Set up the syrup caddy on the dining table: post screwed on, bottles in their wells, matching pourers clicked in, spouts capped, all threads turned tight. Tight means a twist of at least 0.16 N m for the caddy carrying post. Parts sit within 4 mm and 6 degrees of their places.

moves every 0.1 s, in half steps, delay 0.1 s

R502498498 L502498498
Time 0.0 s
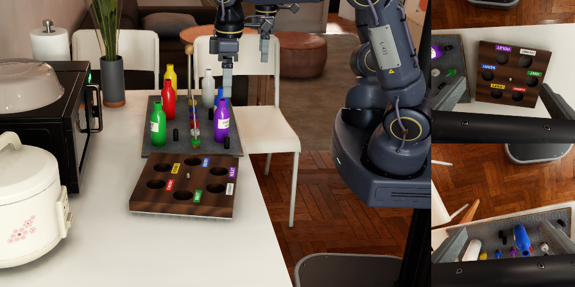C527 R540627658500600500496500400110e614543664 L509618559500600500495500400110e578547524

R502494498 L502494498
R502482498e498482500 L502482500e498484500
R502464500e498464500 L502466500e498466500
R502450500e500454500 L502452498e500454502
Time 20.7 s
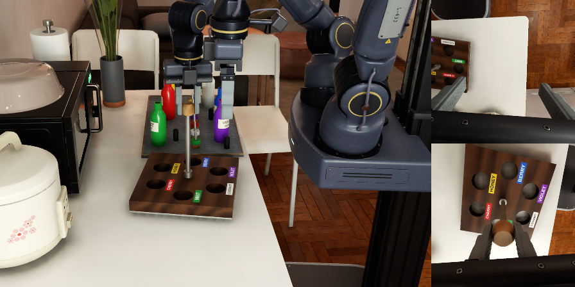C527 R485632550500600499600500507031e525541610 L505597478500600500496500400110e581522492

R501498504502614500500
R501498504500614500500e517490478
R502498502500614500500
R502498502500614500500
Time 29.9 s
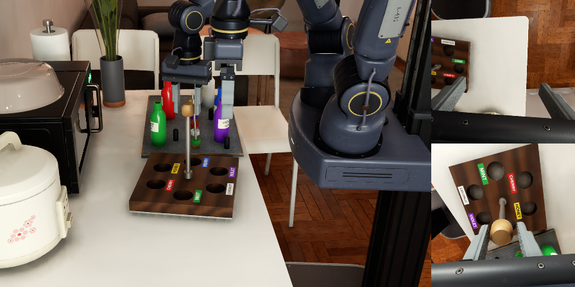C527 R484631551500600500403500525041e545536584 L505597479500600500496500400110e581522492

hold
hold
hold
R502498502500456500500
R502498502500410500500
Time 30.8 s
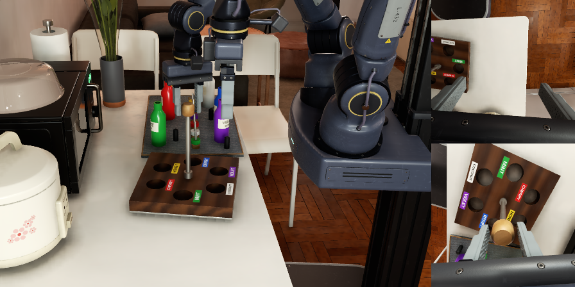C527 R484632551500600500411500455041e541535591 L505597479500600500496500400110e581522492

R502498500500390500500
R502498502500390500500
R502498502498388500500
R502498502498390500500
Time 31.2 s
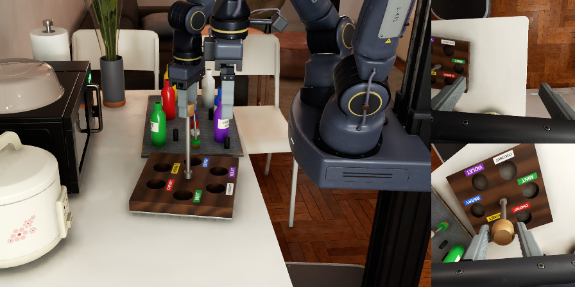C527 R484631551500600501472500404041e536536597 L505597479500600500496500400110e581522492

R504500503500388500500
R504500503500388500500
R502500502500386500500
R502498502500388500500
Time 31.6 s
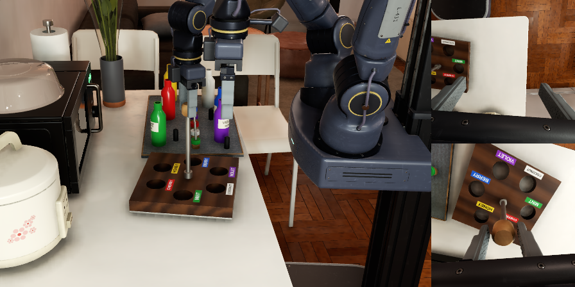C527 R485632551500600500550500413041e531538603 L505597478500600500496500400110e581522492

R502498500500390500500
R502498500500386500500
R502498502500386500500
R502498502498386500500
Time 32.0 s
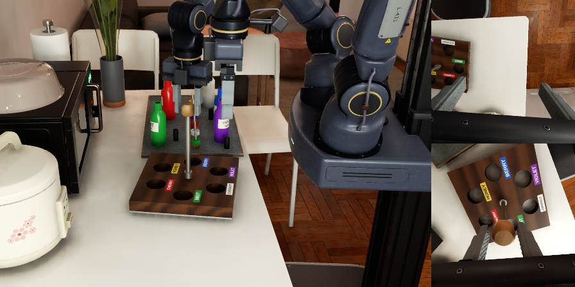C527 R485632551500600500594500466041e527540608 L505597479500600500496500400110e581522492

R504500503498388500500
R504500503500386500500
R502500502500388502500
R502498502500390502500
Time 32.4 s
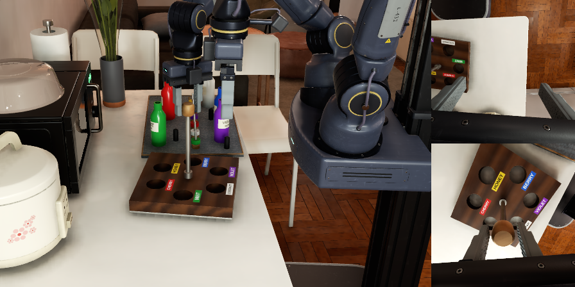C527 R485632551500600500583500556041e522544613 L505597479500600500496500400110e581522492

R502498502500390500500
R502498500500388500500
R502500500500388500500
R502498502500386500500
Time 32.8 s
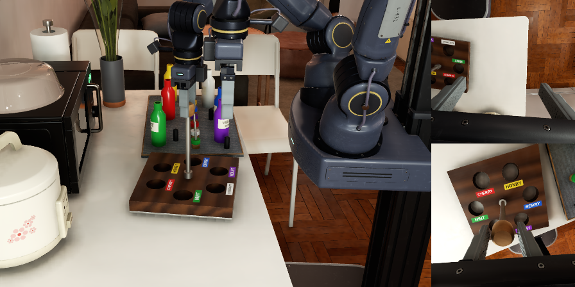C527 R485632551500600500518500598041e519548617 L505597479500600500496500400110e581522492

R502498502500392500500e479528519
R502498502498400500486
R502500502500434500500
R502500502500470500500
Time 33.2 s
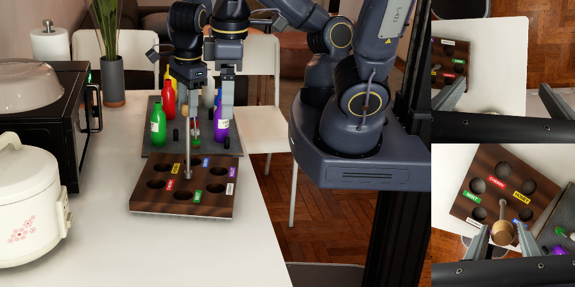C527 R484631551500600500443500582041e515553620 L505597479500600500496500400110e581522492

hold
hold
hold
hold
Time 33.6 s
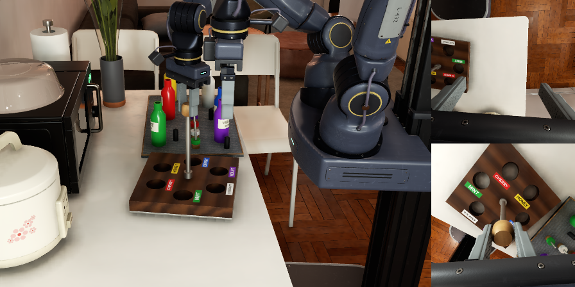C527 R485632550500600500433500574031e514554621 L506597478500600500496500400110e581522492

hold
R502498502500546500500
R502498502500592500500
R502498502500610500500
R502498502500612500500
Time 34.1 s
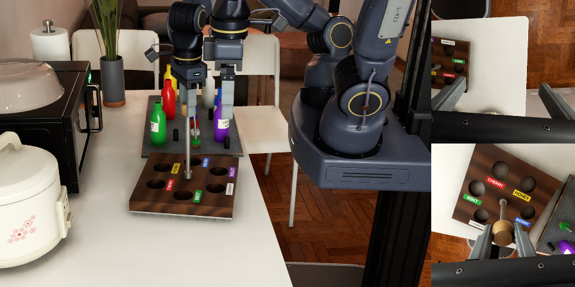C527 R485632550500600500468500595031e515552620 L505597479500600500496500400110e581522492

R502498502500614500500
R502498502502614500500
R502498502502612500500
R502498502502612500500
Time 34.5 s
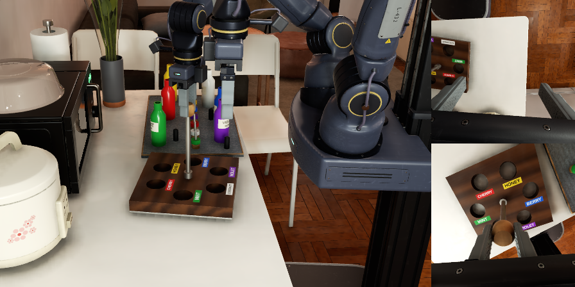C527 R485632550500600500546500589031e519547616 L505597479500600500496500400110e581522492

R502498502502614500500
R502498502502610500500
R502498502500614500500
R502498502500612500500
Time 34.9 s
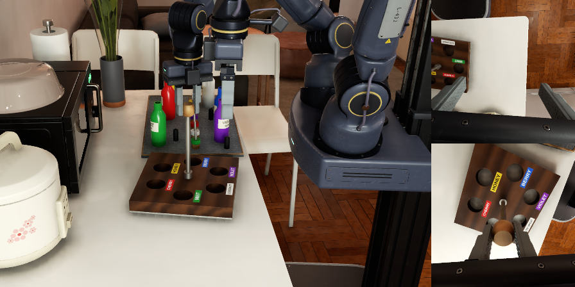C527 R485632551500600500593500536031e524543612 L505597479500600500496500400110e581522492

R502498502500614500500
R502498502502614500500
R502498502502612500500
R502498502500612500500e515492480
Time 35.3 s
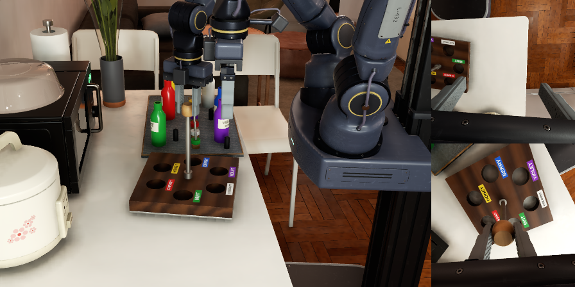C527 R485632551500600500585500448031e528539607 L505597479500600500496500400110e581522492

R502498502500612500500
R500498502500612500500
R500496502500614500500
R500496502500614500500
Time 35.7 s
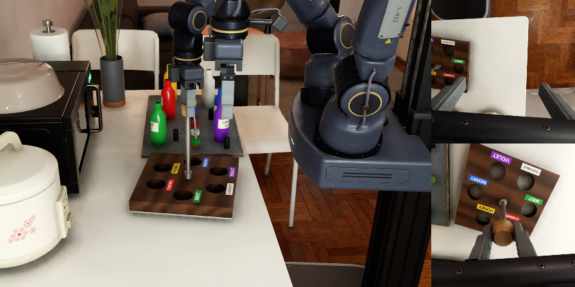C527 R485632551500600500531500405031e532537602 L505597479500600500496500400110e581522492

R500496502500610500500
R500496502500612500500
R499496504502612500500
R501496504502612500500
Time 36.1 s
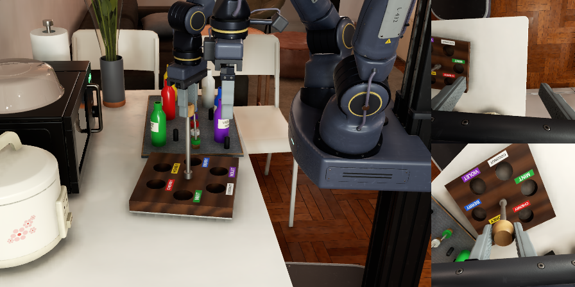C527 R485632550500600499451500413031e537536596 L505597478500600500496500400110e581522492

R501496504502614500500
R501496504502610500500
R501496504502610500500
R501496504502598500510
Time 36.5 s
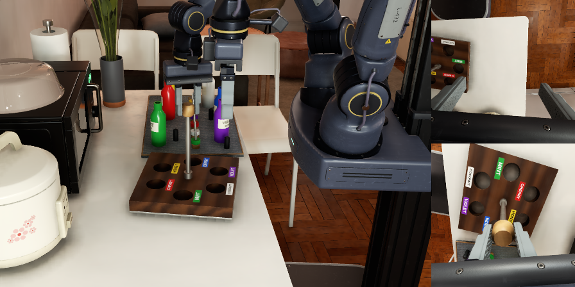C527 R485632550500600499403500475031e542535589 L505597478500600500496500400110e581522492

R501496504502568500500
R501496504502530500500
hold
hold
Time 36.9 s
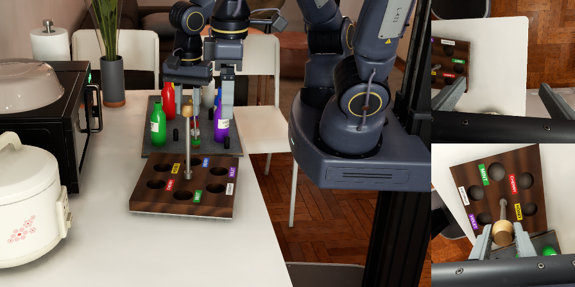C527 R484632551500600500403500525038e545536585 L505597478500600500496500400110e581522492

hold
hold
R502500500
hold
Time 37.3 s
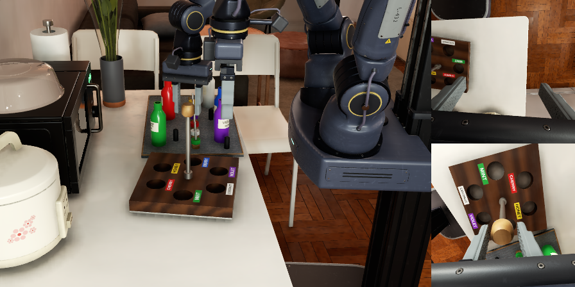C527 R484631551500600500403500525041e545536585 L505597479500600500496500400110e581522492

hold
hold
R502498502500456500500
R502498502500412500500
R502498502498394500500
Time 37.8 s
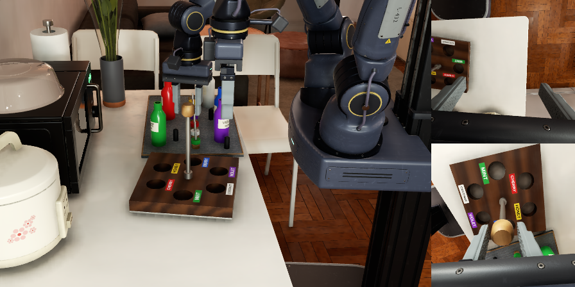C527 R484632551500600500402500522041e544536586 L505597479500600500496500400110e581522492

R504498503498390500500
R502498502500390500500
R502500502500392500500
R502500500500390500500
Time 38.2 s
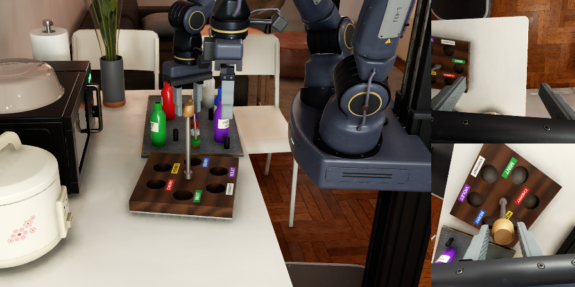C527 R484631551500600500420500440041e539535592 L505597479500600500496500400110e581522492

R502498502500392500500
R502498502500392500500
R502498502498392500500
R504498503498390500500
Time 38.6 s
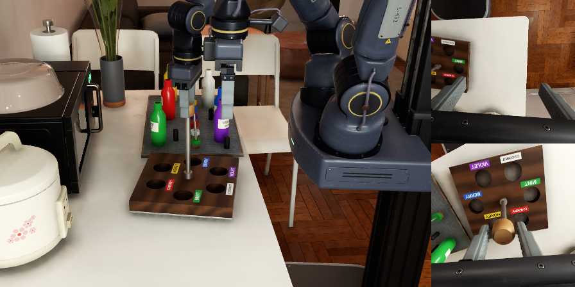C527 R484632551500600500487500401041e535536598 L505597479500600500496500400110e581522492

R504498503500390500500
R502498502500392500500
R502500500500390500500
R502500502500390500500
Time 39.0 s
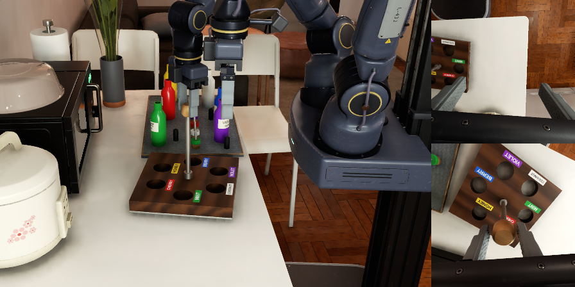C527 R485631551500600500562500421041e530538604 L505597479500600500496500400110e581522492

R504498503500390500500
R502498502500392500500
R502498500500392500500
R502498500500390500500
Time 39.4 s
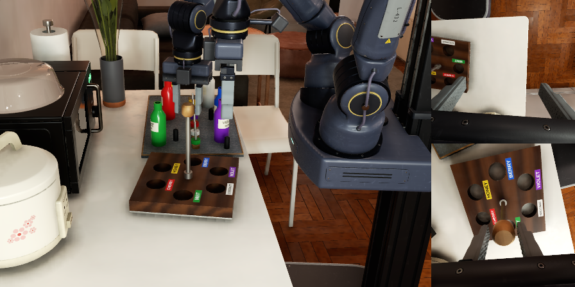C527 R485632551500600500599500489041e526541609 L505597479500600500496500400110e581522492

R502498502498392500500
R502500502498392500500
R502500502500390500500
R502500502500390502500
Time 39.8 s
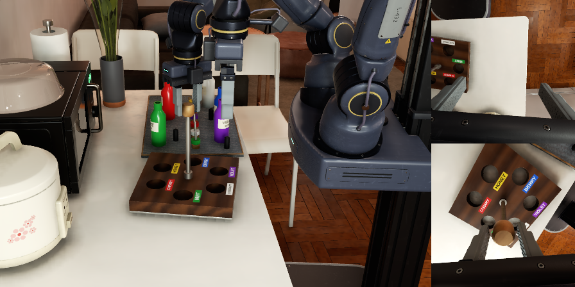C527 R484631551500600500578500563041e522544614 L505597479500600500496500400110e581522492

R502498502500392500500
R504498503500396500500
R502498500498404500486
R502498502500436500500
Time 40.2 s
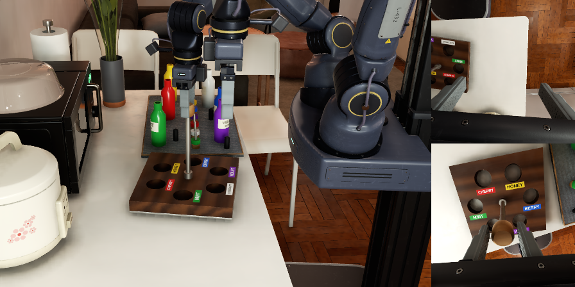C527 R484632551500600500520500598041e518548617 L505597479500600500496500400110e581522492

R502500502500470500500
hold
hold
R502498502500500500500
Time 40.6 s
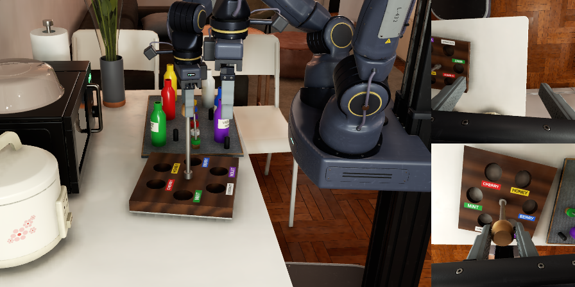C527 R485632550500600500480500598032e517550618 L505597478500600500496500400110e581522492

hold
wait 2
R502498502500544500500
R502498502500588500500
R502498502500606500500e514484488
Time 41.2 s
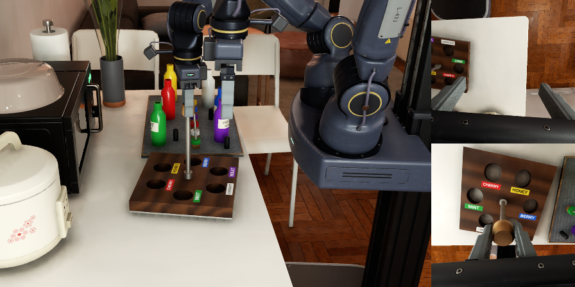C527 R484632550500600500492500600031e517549618 L505597479500600500496500400110e581522492

R502498502502608500500
R502498502502610500500
R502498502502610500500
R502498502502610500500
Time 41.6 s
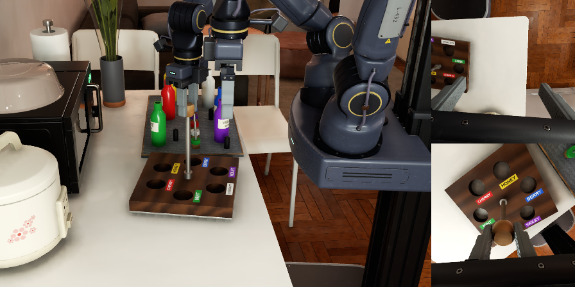C527 R484632551500600499564500577031e521546615 L505597479500600500496500400110e581522492

R502498502502612500500
R502498502500608500500
R502498502500610500500
R502498502500610500500
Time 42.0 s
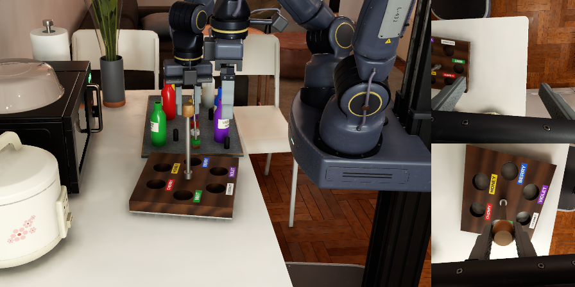C527 R485632551500600500600500508031e525542610 L505597479500600500496500400110e581522492

R502498502500608500500
R502498502500610500500
R500498502500610500500
R500498502500610500500
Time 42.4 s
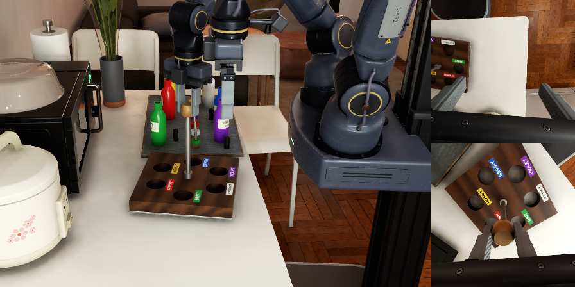C527 R485632551499600500576500435031e530538605 L505597478500600500496500400110e581522492

R500498502500612500500
R500498502500610500500
R500498502500604500500
R500498502500578500500
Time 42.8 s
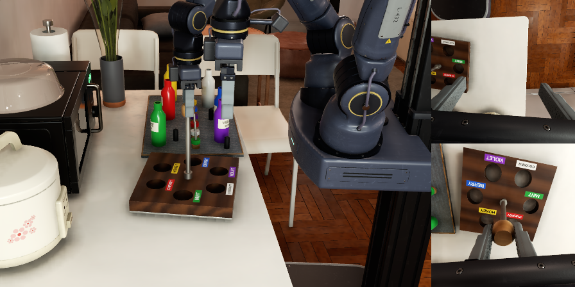C527 R485632551500600500506500400031e534537599 L506597478500600500496500400110e581522492

R500498502500550502500
R499498504500536502500
R499498504500534502500
R499498504500534500500
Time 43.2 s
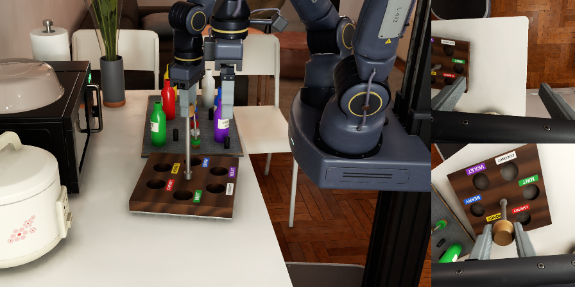C527 R485632550500600500464500407031e537536596 L505597479500600500496500400110e581522492

R500498502498532500500
R502496502498524500500
R502498502500516502500
R502498502500512502500
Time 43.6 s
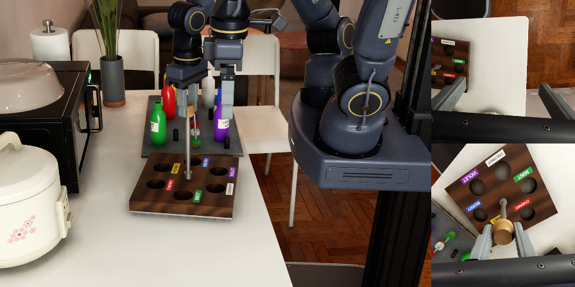C527 R484632551500600500445500417031e538536595 L505597479500600500496500400110e581522492

R502498502500512500500
R502498502500512500500
R502498502500512500500
hold
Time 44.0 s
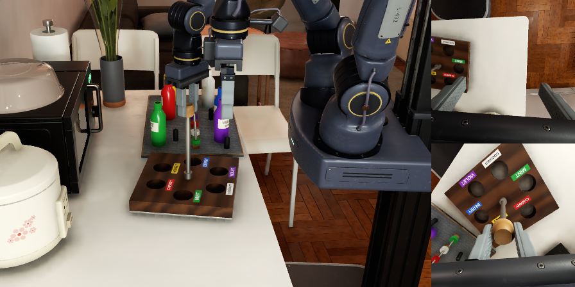C527 R484632551500600500439500421031e538536594 L505597479500600500496500400110e581522492

hold
R504498501500502500513
hold
hold
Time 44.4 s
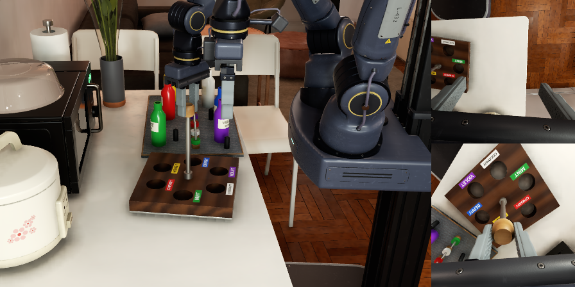C527 R484632551500600500436500423031e538536594 L505597479500600500496500400110e581522492

hold
R502494502
R501478504
R499458506
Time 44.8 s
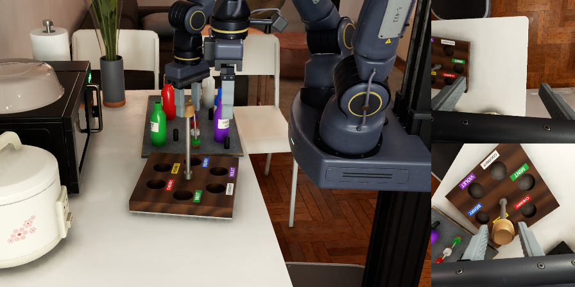C527 R485631551500600500435500424044e539535594 L505597478500600500496500400110e581522492

R496442516500496500500
R490438531500488500504
R478450562500478500500
R468470589500468500500
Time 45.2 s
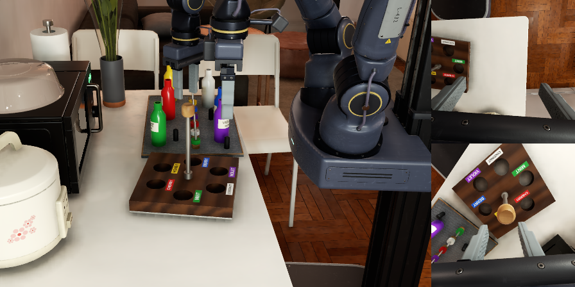C527 R483620555500600500440500420044e541532598 L506597478500600500496500400110e581522492

R462494602500462500500
R462512604500460500500
R460524602500460500500
R462532600500462500500
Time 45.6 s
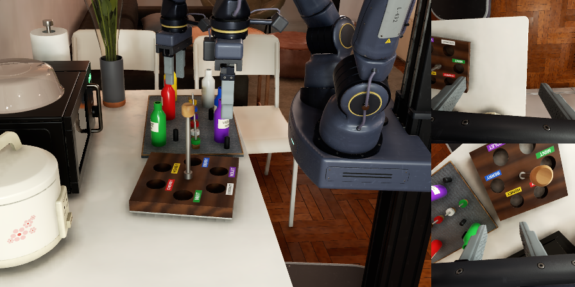C527 R476619573500600500460500408048e538531610 L505597479500600500496500400110e581522492

R462536600500462500500
R464538600500460500500
R467540594500462502500
R467548594500462502500
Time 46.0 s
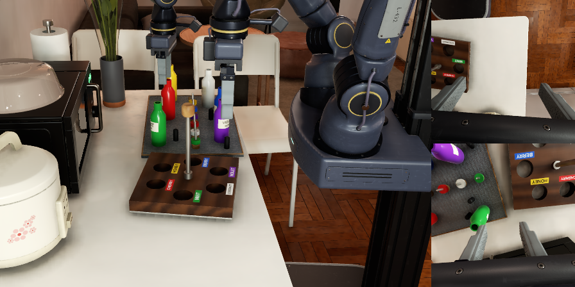C527 R467626593500600500487500401048e533534621 L505597479500600500496500400110e581522492

R471556581500466500500
R477562570500472500500
R486554545500484500500
R495540524
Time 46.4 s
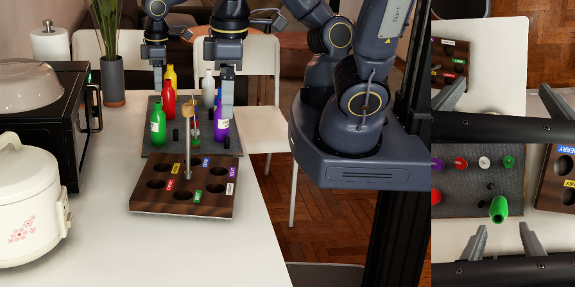C527 R461639612500600500513499401048e526540630 L505597479500600500496500400110e581522492

R499520506502498502500
R502506502
hold
hold
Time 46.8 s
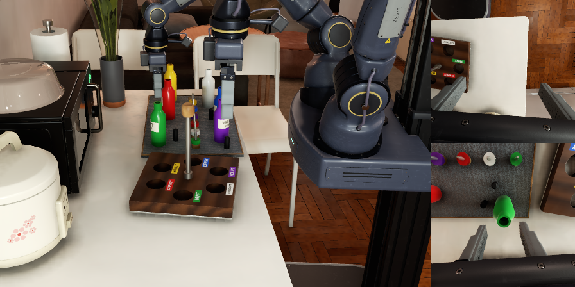C527 R460643614500600500515500401048e524542630 L506597479500600500496500400110e581522492

R502518500
R500536498
R502546498
R502542500
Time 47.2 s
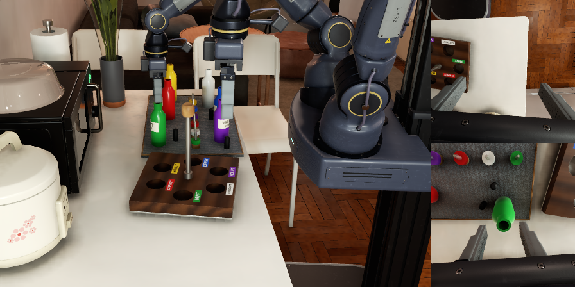C527 R460648613500600500515500401048e523544630 L505597479500600500496500400110e581522492

R502532500
R502518500500500500469
R502508500
R502504502
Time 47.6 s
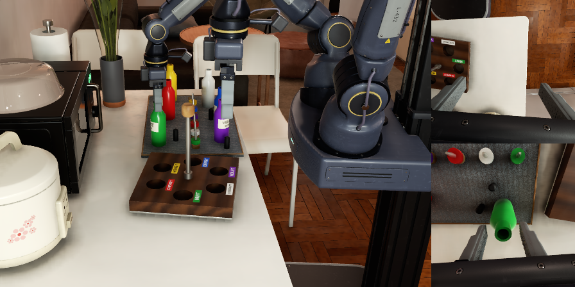C527 R460654613500600500515500401048e520547629 L505597479500600500496500400110e581522492

hold
R502500500
hold
hold
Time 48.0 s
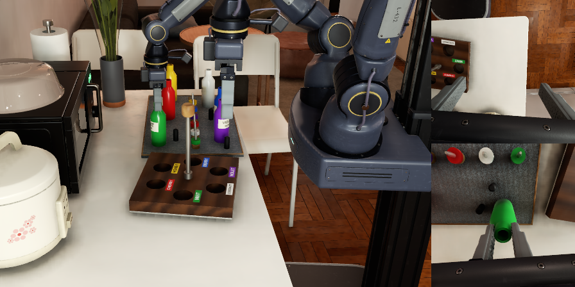C527 R460655613500600500515500401024e519547629 L505597479500600500496500400110e581522492

hold
R502498500498500500493
R502498500498500500504
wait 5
R502500498
hold
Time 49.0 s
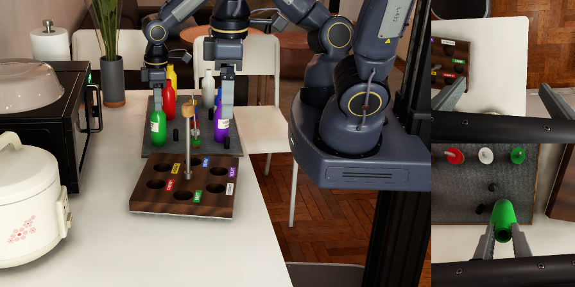C527 R460655613500600500515500401024e519547629 L505597479500600500496500400110e581522492

hold
hold
R502478500
R503454494
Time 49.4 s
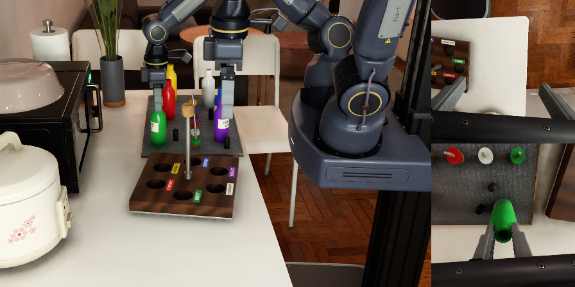C527 R460655613500600500515500401024e519547629 L505597479500600500496500400110e581522492

R503434474500498500500
R507428446500492500500
R511436421500488502500
R515450405500486502500
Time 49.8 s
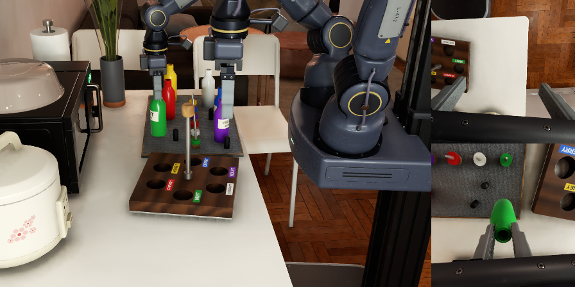C527 R461642605500600500518500402024e523543628 L506597479500600500496500400110e581522492

R516466393500484500500
R517476387500484500500
R517484385500484500500
R517488387500484500500
